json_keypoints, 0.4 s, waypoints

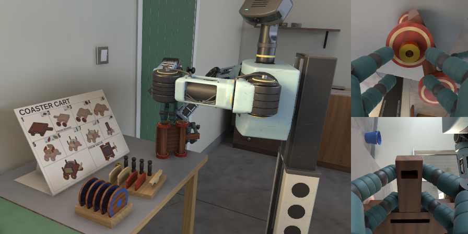R 308 -192 76, -51 86 0, 1 0 100, 19, tips 18 -18 130, 19 18 130, -19 18 130, -19 -18 130. L 399 -99 173, 0 0 -100, 0 -100 0, 33, tips 18 24 131, 19 -25 131, -19 -24 131, -19 24 131. Base. Camera 157 1051 533, 17 -94 -28, -98 -20 5
{"right": {"points": [368.6, -295.2, 75.9, 307.7, -191.7, 56.8, 308.0, -191.7, 95.9], "thumb": [18.3, -17.7, 129.7], "index": [18.6, 17.5, 130.1], "middle": [-18.6, 17.7, 129.9], "ring": [-18.6, -17.5, 130.1]}, "left": {"points": [399.4, -99.0, 293.2, 398.9, -125.0, 173.1, 398.7, -72.3, 173.3], "thumb": [18.2, 24.2, 130.6], "index": [18.6, -24.7, 130.9], "middle": [-18.6, -24.1, 131.1], "ring": [-18.6, 24.4, 131.3]}, "base": [0.0, 0.0, 0.000]}

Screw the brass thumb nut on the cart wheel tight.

{"right": {"points": [368.6, -295.2, 76.1, 307.7, -191.7, 64.6, 307.9, -191.8, 88.6], "thumb": [18.3, 6.4, 118.6], "index": [18.6, -20.9, 104.9], "middle": [-18.6, -21.2, 104.1], "ring": [-18.6, 20.9, 104.9]}, "left": {"points": [407.6, -114.6, 293.1, 429.6, -128.3, 173.0, 385.1, -100.4, 173.2], "thumb": [18.2, 24.2, 130.7], "index": [18.6, -24.5, 130.9], "middle": [-18.6, -23.6, 130.9], "ring": [-18.6, 24.7, 131.4]}, "base": [-0.1, 0.0, 0.000]}
